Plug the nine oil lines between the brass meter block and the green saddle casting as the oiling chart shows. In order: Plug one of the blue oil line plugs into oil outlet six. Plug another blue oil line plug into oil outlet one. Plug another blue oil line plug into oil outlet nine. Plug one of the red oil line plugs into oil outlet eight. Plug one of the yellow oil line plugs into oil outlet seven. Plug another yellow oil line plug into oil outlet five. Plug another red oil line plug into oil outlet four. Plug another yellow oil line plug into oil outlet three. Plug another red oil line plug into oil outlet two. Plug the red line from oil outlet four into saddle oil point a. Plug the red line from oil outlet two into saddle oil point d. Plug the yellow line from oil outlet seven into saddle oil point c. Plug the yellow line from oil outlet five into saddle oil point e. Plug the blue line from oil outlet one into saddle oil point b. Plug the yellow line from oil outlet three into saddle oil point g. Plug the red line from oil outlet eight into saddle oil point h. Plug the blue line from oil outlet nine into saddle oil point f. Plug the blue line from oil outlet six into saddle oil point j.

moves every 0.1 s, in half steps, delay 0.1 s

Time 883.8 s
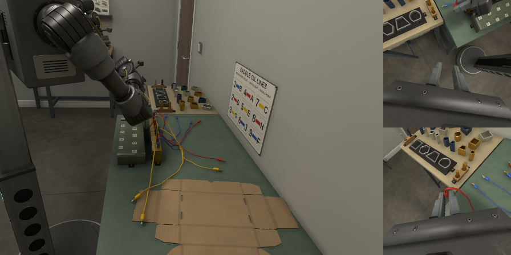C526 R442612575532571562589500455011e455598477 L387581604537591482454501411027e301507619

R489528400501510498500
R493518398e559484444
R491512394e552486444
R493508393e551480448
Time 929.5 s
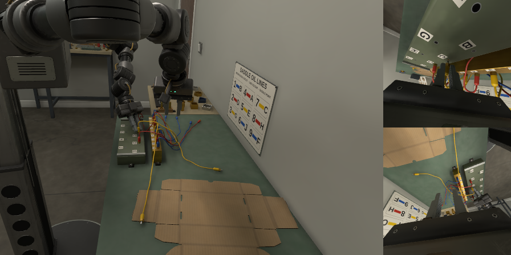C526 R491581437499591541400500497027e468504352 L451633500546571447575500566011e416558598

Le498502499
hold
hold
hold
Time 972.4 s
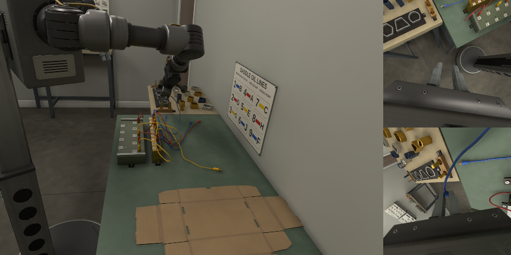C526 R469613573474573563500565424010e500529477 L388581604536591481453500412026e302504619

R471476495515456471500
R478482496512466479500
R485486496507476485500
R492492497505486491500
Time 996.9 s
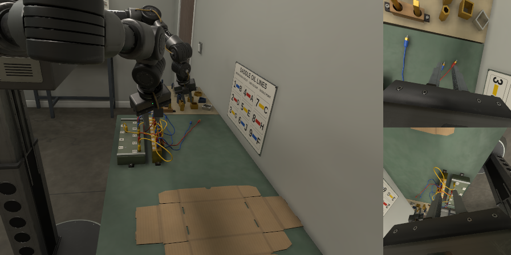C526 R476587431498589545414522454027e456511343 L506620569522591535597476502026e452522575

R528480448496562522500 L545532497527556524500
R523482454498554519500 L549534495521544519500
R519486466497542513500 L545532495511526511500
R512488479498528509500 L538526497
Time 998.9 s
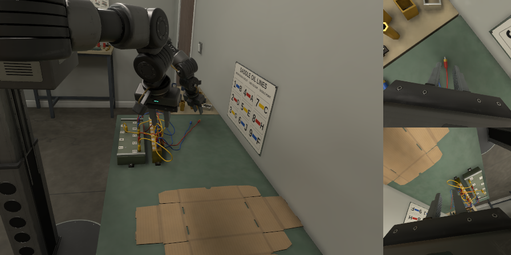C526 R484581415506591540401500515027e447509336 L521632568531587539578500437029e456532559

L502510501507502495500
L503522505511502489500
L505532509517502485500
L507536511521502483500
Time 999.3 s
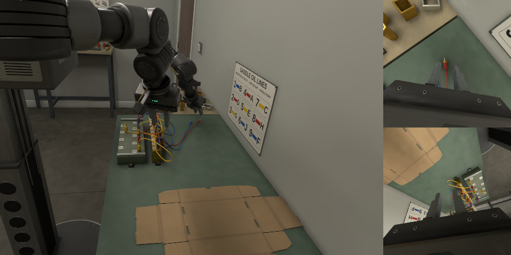C526 R484581415506591540401500515027e447509336 L522635568535584542577500436029e456534558

L508542506521502483500
L507544508517502485500e491566473
Re500492503 L502538504509502492500e490554487
L499526502e491534498
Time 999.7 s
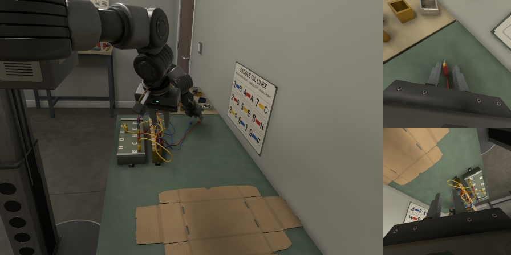C526 R484581415506591540401500515027e447509336 L523644570545572553576500435029e455547551

R499498502 L500514500501500498500
L500508503
L500504500
hold
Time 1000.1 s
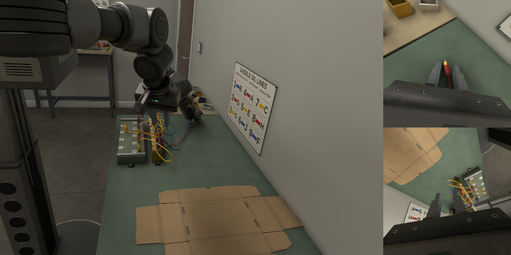C526 R484581415506591540401500515027e447508336 L523648571546571554576500435029e454552550

hold
L500502500499500502472
hold
L500502500500500500500
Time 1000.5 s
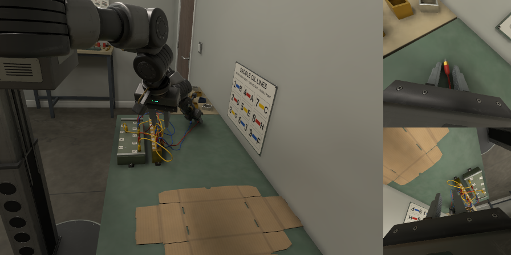C526 R484581415506591540401500515027e447508336 L523648571546571554576500435029e454552550

hold
hold
hold
hold
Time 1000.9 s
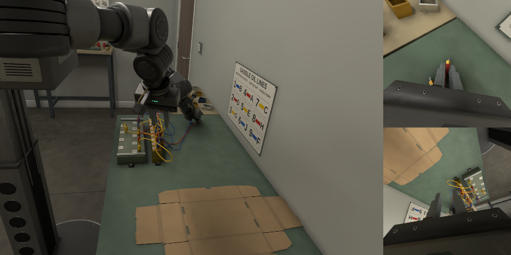C526 R484581415506591540401500515027e447508336 L523648570546571554576500435011e454552550

hold
L499466502
L492432497496500502500
L467420477479496504500
L434430451462492506500
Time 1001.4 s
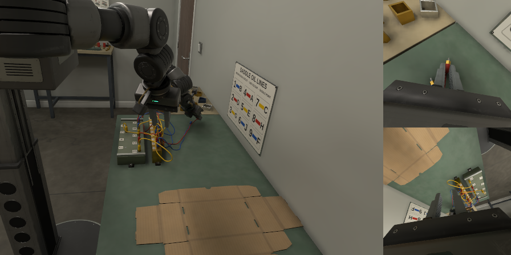C526 R485581415506591540401500515027e447508336 L523640570546571553576500435011e455544554

L409444431449488511500
L396464421440486514500
L393472416438484518500
L394472415440484519500
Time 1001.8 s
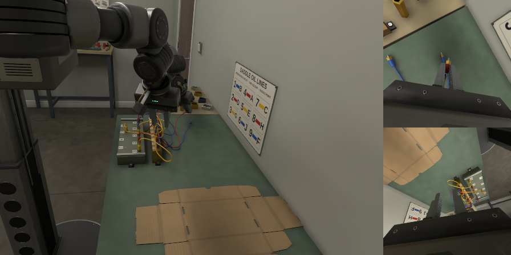C526 R484581415506591540401500515027e447508336 L505629556537588528581483444011e452526574

L394470415441484520500
L393470413440484522500
L391468412440484524500
L390464414441484527500e446516569
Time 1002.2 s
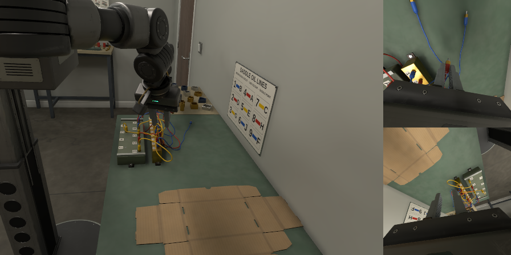C526 R484581415506591540401500515027e447508336 L482623538523597491590475464011e442524592

L391464415444484530500
L391464415444486532500
L390464414443486534500
L397470417447488532500
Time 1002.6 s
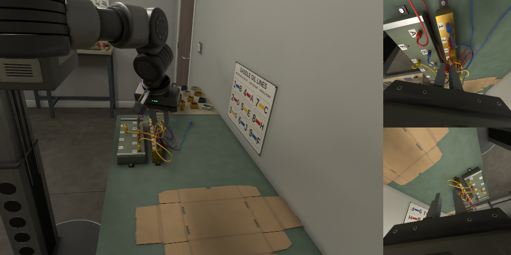C526 R484581415506591540401500515027e447509336 L458615520507588453598485485011e431529605

L422500431462492523500e473558512
L452530447478496516500
L477536467489498507500
L494528482
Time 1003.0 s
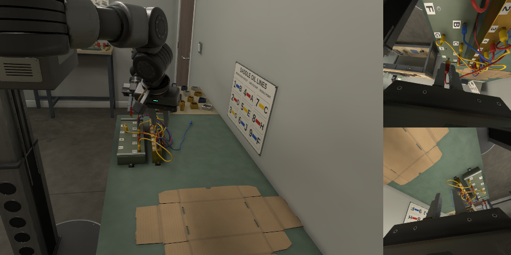C526 R484581415506591540401500515027e447508336 L441615505496572431600499494011e425542608

L498516493
L497508498
hold
hold
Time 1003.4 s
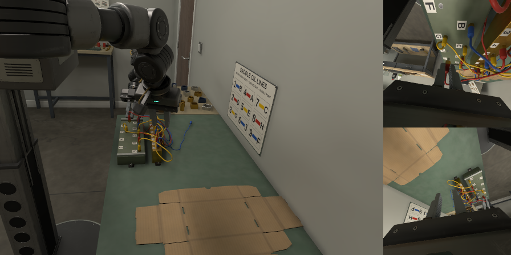C526 R484581415506591540401500515027e447509336 L440619502496571430600500494011e425546607

hold
L501500498
L501500496
L498500483
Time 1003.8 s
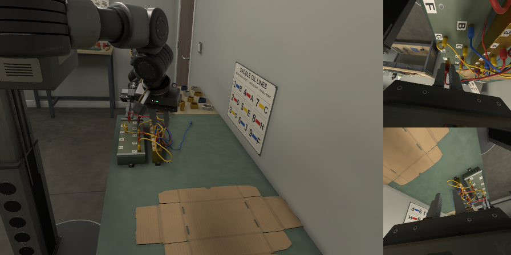C526 R484581415506591540401500515027e447509336 L440619502496571430600500494011e425546606

L496502466
L494506452
L496512446
L497526455
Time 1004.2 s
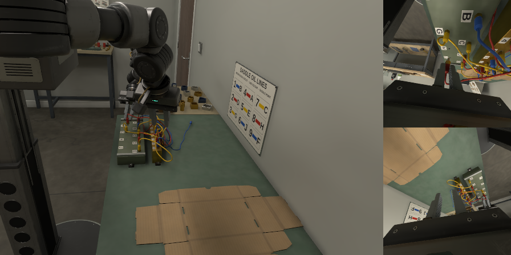C526 R484581415506591540401500515027e447508336 L440620496496571430600500494011e429549602

L497542472
L497544490
L498540499
L499526502
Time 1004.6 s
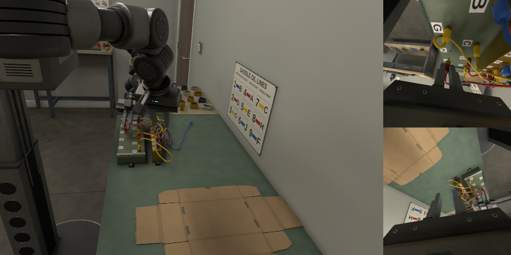C526 R484581415506591540401500515027e447509336 L439628489496571430600500494011e432556596

L500516500
L500512500
L500510500
L500508500
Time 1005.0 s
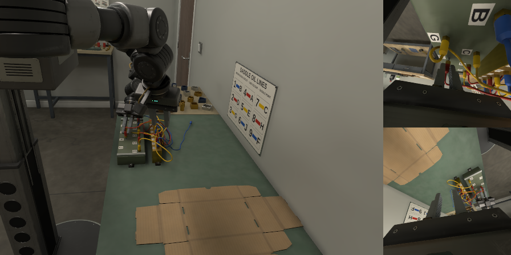C526 R484581415506591540401500515027e447508336 L439632489496571429600500494011e431559595

L499508502e502498497
hold
hold
hold
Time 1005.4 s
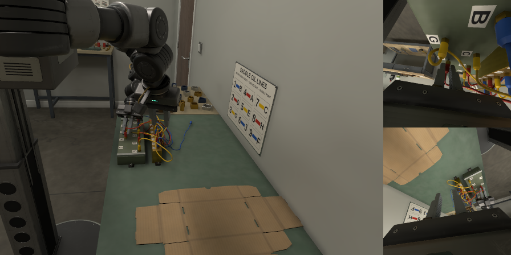C526 R484581415506591540401500515027e447508336 L439633489496570429600500494011e431559595

hold
L499506502
L499510502
L499514502
L499516502
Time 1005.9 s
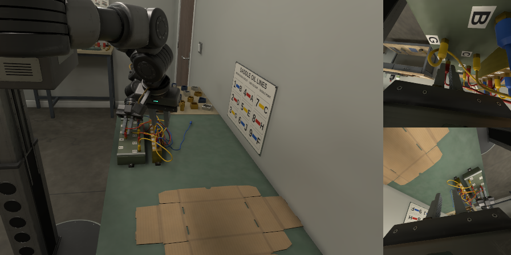C526 R484581415506591540401500515027e447508336 L439633489496570429600500494011e431559595

L499518502
L498522503
L498518503
L498520503
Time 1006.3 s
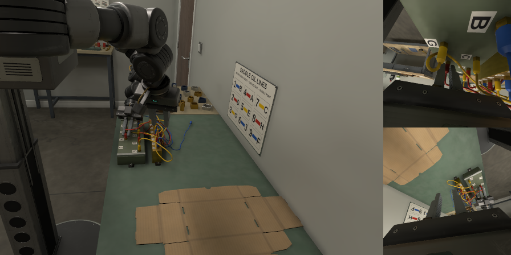C526 R484581415506591540401500515027e447508336 L439635489496570428600499494011e430560594

L498524503
L498528503
L502500501502500501500
L499498502504500501500
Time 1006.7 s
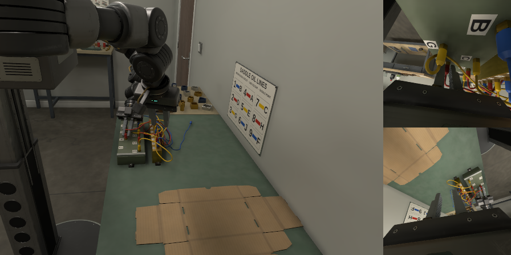C526 R484581415506591540401500515027e447508336 L439635489496569427600499494012e430561595

hold
hold
hold
hold
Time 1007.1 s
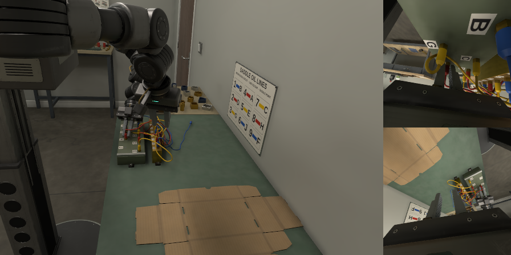C526 R484581415506591540401500515027e447508336 L439635489496570429600500494011e430561594

L498496503502500501500
hold
hold
hold
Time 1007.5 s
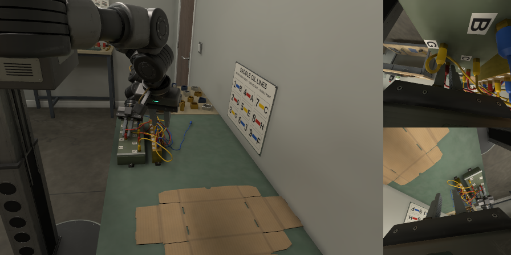C526 R485581415506591540401500515027e447508336 L439635489496571429600500494011e430561594

L499500502
hold
hold
hold
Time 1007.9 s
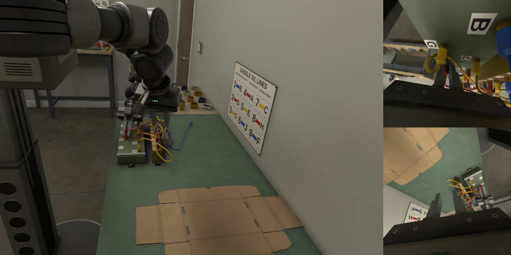C526 R484581415506591540401500515027e447508336 L439635489496570429600500494011e431561594

L499500502500500500510
L499500502500500500508
hold
hold
L500498500
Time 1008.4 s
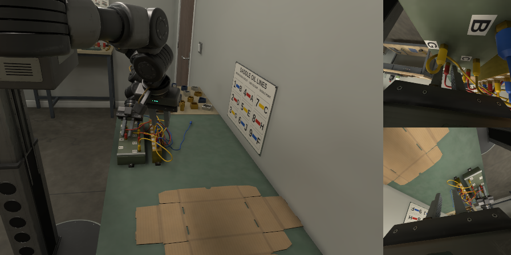C526 R484581415506591540401500515027e447508336 L439636489496570429600500494019e430561594

L500480513
L499458530500500500503
L501434534
L502414524500500500506
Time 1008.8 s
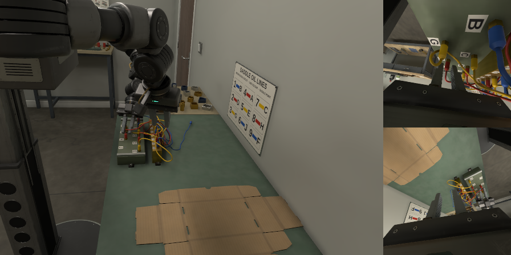C526 R484581415506591540401500515027e447508336 L439631492496571429600500494019e429557597

L500406513
L499404504e512428514
L502420501
L500440500
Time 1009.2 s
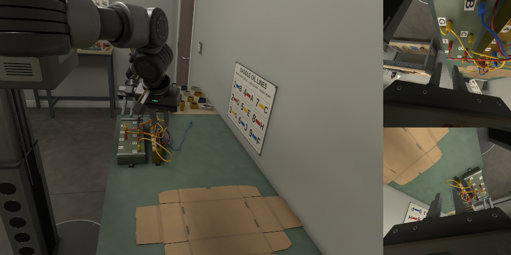C526 R484581415506591540401500515027e447508336 L439611496497571429600500495025e430543603

L499468502
L499488502500502500503
L500498500
hold
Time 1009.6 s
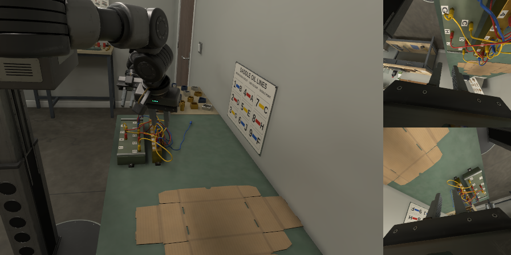C526 R484581415506591540401500515027e447508336 L439603496496571429600500494027e431537604

hold
hold
hold
hold
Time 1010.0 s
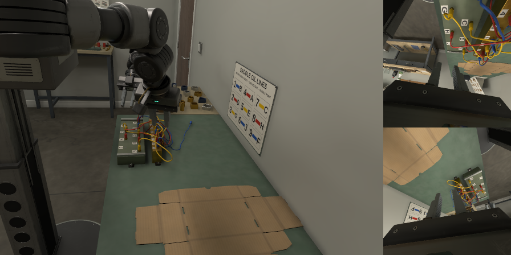C526 R484581415506591540401500515027e447508336 L440603496496571429600500494028e431537604

B500500503
B500500513
B500500530
R500500503 B500500546
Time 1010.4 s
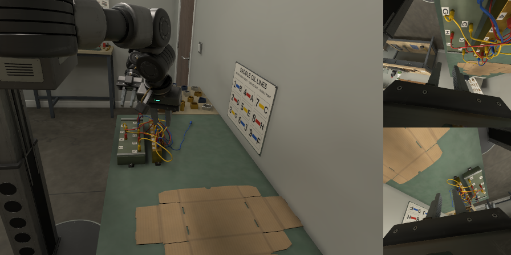C526 R486581418505591541401500512027e449508337 L439603497498571429600500496028e429537605

R501500508 L498500506 B500500558
B500500564
R499498504 L499500504500498500500 B500500564
B500500560
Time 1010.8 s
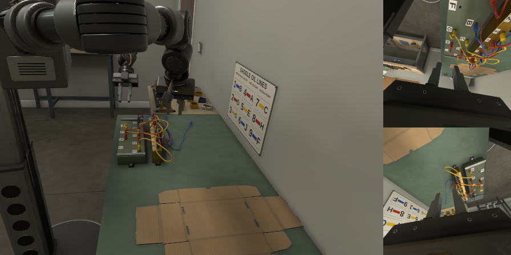C526 R493581443497591541400500494027e470508354 L433603512510571430599500514028e406537614

L500500497500500500500 B500500549
B500500535
B500500518
R501500496
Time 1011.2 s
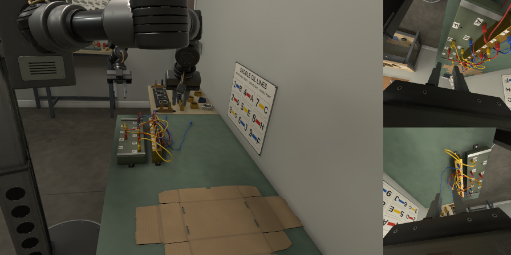C526 R495581461492591540402500481027e487508372 L426603521520571432596500528028e383537620

R499500494 L501498496
hold
hold
hold
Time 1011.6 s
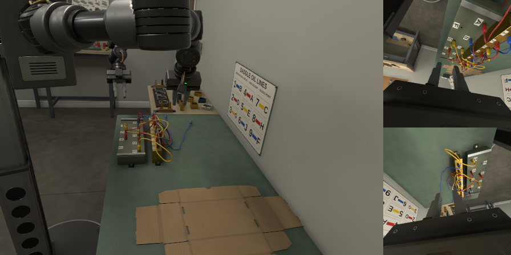C526 R496581460492591540402500481027e487508373 L426603521520571432596500528028e382537620

R499502507 L499500504499498502500
R504516534500504500500 L498496516497484513500
R511534564501508498500 L495492529496468528500
R516548594503510500500 L494488543496456538500
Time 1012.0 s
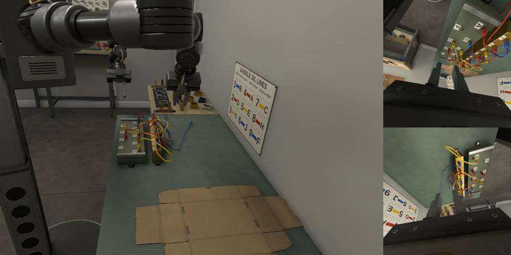C526 R496583465493591540402500483027e489509376 L426602523521571433593507536028e381536621

R518556613503514500500 L494486553495446545500
R518558620504514498500 L492484555494442546500
R517558618506514499500e534530613 L492484552493442545500
R517560618506514499500e526534612 L492484552493440545500
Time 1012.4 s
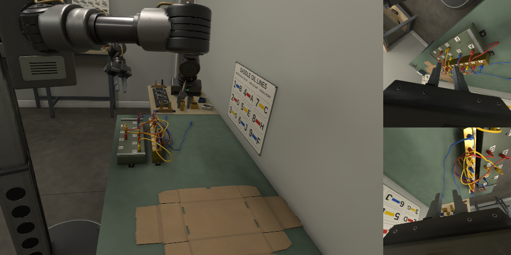C526 R500596489497590543400500492027e499513397 L424599534522576439564536568028e374531624

R517560618504514498500e518540616 L492484552493438545500
R517560618504516498500e510548614 L491486554492438542500
R519558619506516499500e500550607 L491486554491438541500
R519560619506514499500e491552612 L494484553491436541500e467472507
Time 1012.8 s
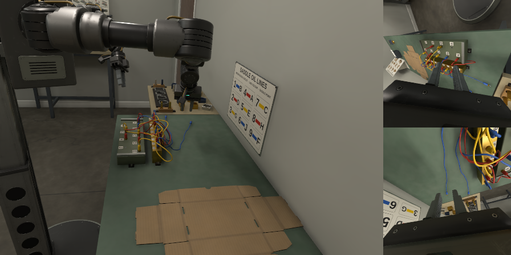C526 R504609515501589545400500503027e503522423 L423596546524580445512554583028e365524627

R518558616506514499500e482550610 L492484552490436538500e466470504
R518558616507514498500 L492484552492436537500e464472507
R518560613504512498500 L491486551492436537500
R517550605504510498500 L494484553490434535500
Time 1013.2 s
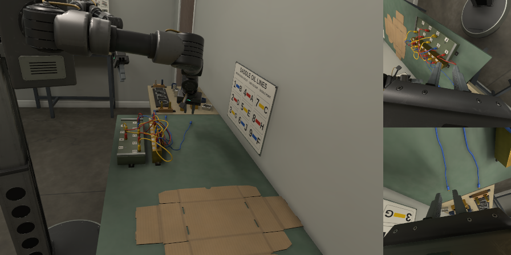C526 R508622540506587548401500512027e499533448 L421592558526583451457555572028e357519629

R514544590 L492486555488432534500
R511532567 L491484554490432533500
R508522545501502498500 L491484551491432531500
R506514525 L492482549489434530500e469482501
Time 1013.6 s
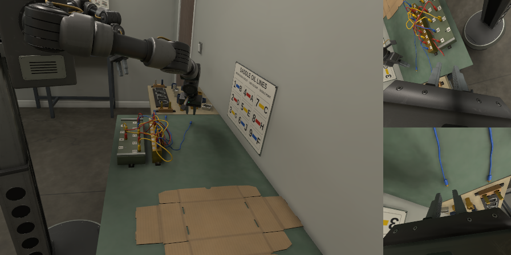C526 R510631558507587549401500516027e489543469 L419589570528586458416543533028e349516630

R505506514 L495484549488434529500e472484501
L493484551489432527500e473486499
R502500501 L492484552487430526500
L494484553487430523500
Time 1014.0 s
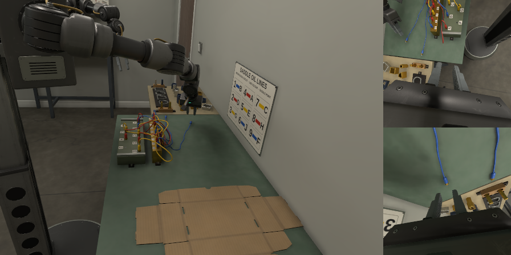C526 R511632561508587549401500516027e485545474 L417585581529589465405524482028e342513630

L492484552487432523500
L491486547490438520500
L494488536490448515500
L498490529493460512500
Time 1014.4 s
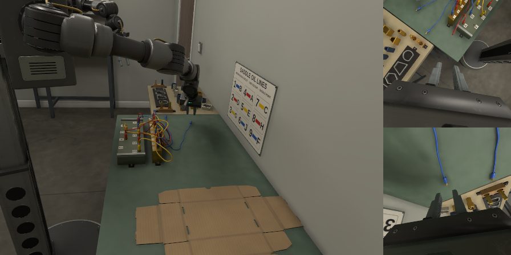C526 R511632561508587549401500516027e485545474 L416582592531591471422507437028e336512629

L498494522495472509500
L499496514496482505500
L499498507499490502500
hold
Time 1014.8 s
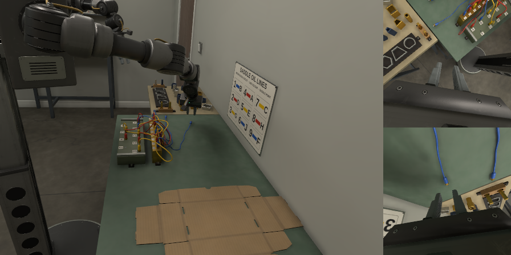C526 R511632561508587549401500516027e485545474 L415581596531591474436500423028e334512629

hold
hold
R500510503508498499500
R501522508517496498500
R503530510522496497500
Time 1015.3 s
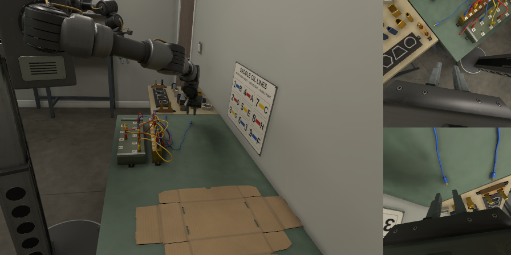C526 R511633561508586551401500516027e486546473 L415581596531591474436500423028e334512629

R503532512525496497500
R503542512525496497500
R501544511524496496500
R499538507515498497500
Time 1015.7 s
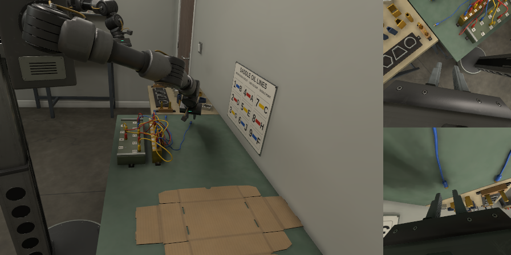C526 R512641564508575565401499513027e485557468 L416581596531591474436500423028e334512629

R500524503
R502514501
R500508500
hold
